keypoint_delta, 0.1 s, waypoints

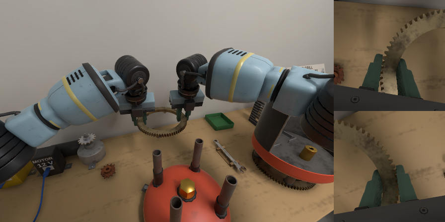R 63 290 447, -5 97 23, 98 0 20, 23. L -101 288 414, -5 95 29, 98 -1 18, 23. Base. Camera 436, 0 50 86, 100 0 0

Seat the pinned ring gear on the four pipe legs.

R506443468526500506483500494 L504444479483499496528498508 B500500500
